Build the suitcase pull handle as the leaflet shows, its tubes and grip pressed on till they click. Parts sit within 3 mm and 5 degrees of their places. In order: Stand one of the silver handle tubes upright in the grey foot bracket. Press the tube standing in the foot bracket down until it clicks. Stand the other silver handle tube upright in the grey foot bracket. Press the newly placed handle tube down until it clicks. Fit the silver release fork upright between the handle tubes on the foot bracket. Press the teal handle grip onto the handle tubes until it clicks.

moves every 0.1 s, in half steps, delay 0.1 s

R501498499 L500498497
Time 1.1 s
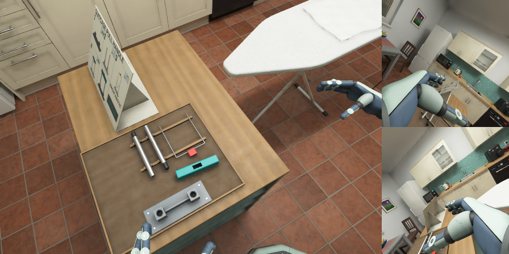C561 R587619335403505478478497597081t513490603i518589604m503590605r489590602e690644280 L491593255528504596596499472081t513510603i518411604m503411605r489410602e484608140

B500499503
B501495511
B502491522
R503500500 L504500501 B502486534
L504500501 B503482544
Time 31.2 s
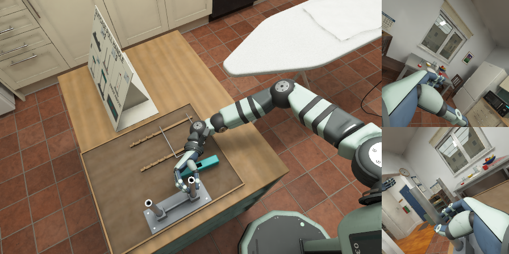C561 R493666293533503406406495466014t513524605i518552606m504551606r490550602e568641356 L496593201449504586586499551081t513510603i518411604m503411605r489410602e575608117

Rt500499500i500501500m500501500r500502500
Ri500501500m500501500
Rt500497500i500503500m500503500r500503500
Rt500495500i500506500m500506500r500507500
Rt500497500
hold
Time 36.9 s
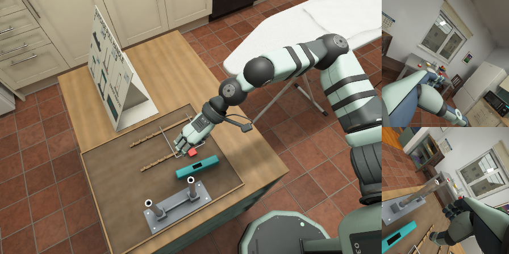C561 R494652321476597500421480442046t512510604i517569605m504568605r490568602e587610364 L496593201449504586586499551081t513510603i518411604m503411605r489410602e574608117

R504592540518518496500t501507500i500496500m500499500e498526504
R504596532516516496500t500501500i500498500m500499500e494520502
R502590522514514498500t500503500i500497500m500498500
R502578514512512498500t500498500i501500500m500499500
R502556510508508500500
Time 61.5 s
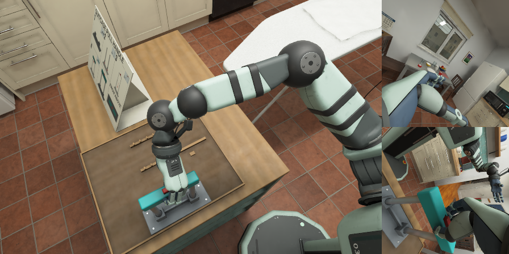C561 R481641285464591478550499414024t513521605i518557605m503557605r489556602e552585332 L496593201449504586586499551081t513510603i518411604m503411605r489410602e575608117

Ri499489497
hold
Rt500520494r500498500
Ri500489497
Rt500519495
R500502498500500498500
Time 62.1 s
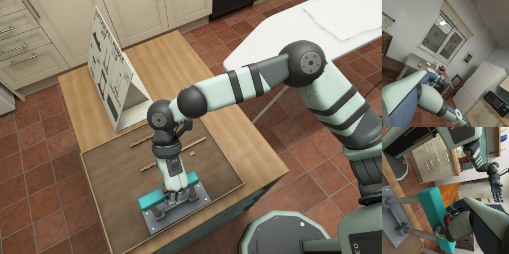C561 R481641285464591478550499414024t512521604i517557605m503557605r490557602e552585332 L496593201449504586586499551081t513510603i518411604m503411605r489410602e575608117

R498506498t500514497i500492498m500496499
R500504498t500504499i500498499m500499499r500499500
R502502500t500500499i500501500m500501500r500501500
Rt500499500
Ri500501500m500501500r500501500
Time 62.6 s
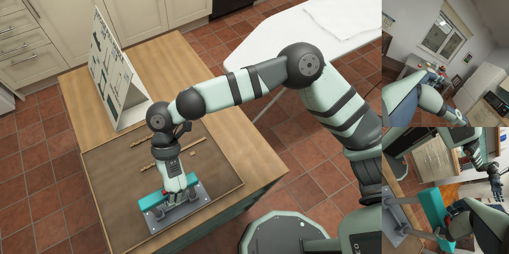C561 R480641285465591478550499414027t512519604i517559605m503558605r490558603e551585332 L496593201449504586586499551081t513510603i518411604m503411605r489410602e575608117

Rt500499500i500501500m500501500r500502500
Rt500497500i500503500m500504500r500504500
Rt501493500i500506500m500506500r500507500
Rt501495500
Rt500498500
hold
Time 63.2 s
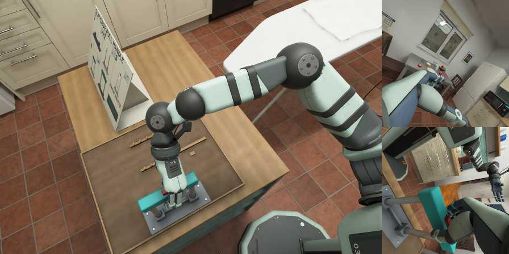C561 R480642285465591478550498414039t512513605i517565605m503565605r490565603e551586332 L496593201449504586586499551081t513510603i518411604m503411605r489410602e575608117

Ri501500500
R502496502t500499500i501501500m500502500r500502499
R504484502t500495500i500505500m500505500r500505499
R508468504t500494500m500506500r500506500
R512452506i500504500r500504500
R518442506t500499500i500501500m500501500r500501500
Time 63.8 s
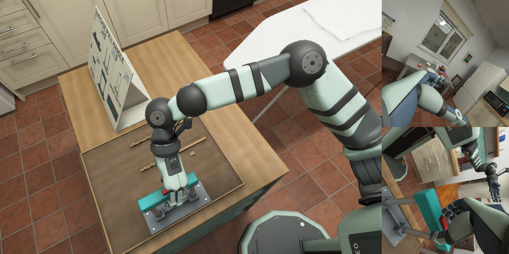C561 R481635285465591478550498413049t512509605i517570605m503570605r490571602e553583332 L496593201449504586586499551081t513510603i518411604m503411605r489410602e575608117

R532436502t500497500i500503500m500502500r500502500
R552438496t500495500i500506500m500505500r500505500
R574454486
R586468478
R582476478e548492530
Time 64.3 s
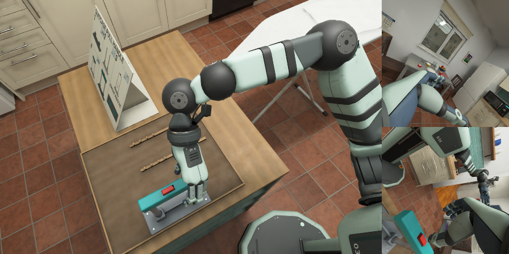C561 R494623283465591478550499413058t512504605i518575605m503575605r490575602e563577335 L496593201449504586586499551081t513510603i518411604m503411605r489410602e575608117

R568482482r500501500e538500526
R550488486e526500518
R532492492e514500508
R516496496e504500502
Re498500498
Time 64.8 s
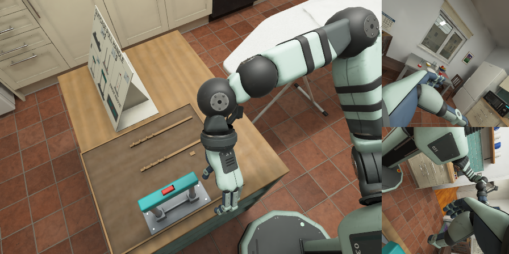C561 R508619279465591478550499414060t512503605i518576605m503575605r489576602e574575342 L496593201449504586586499551081t513510603i518411604m503411605r489410602e574608117

hold
hold
hold
hold
hold
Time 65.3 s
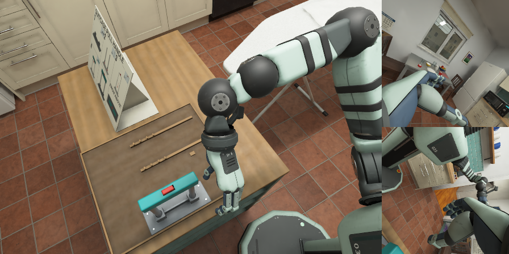C561 R508619279465591478550499414060t512503605i518576605m503575605r489576602e574575342 L496593201449504586586499551081t513510603i518411604m503411605r489410602e574608117

hold
hold
hold
hold
hold
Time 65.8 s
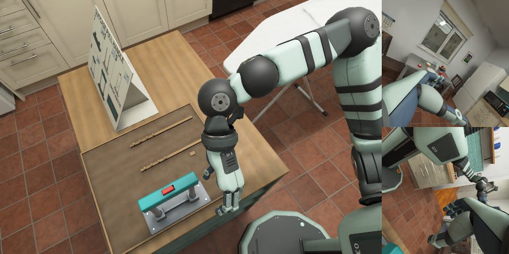C561 R508619279465591478550499414060t512503605i518576605m503575605r489576602e574575342 L496593201449504586586499551081t513510603i518411604m503411605r489410602e574608117

done
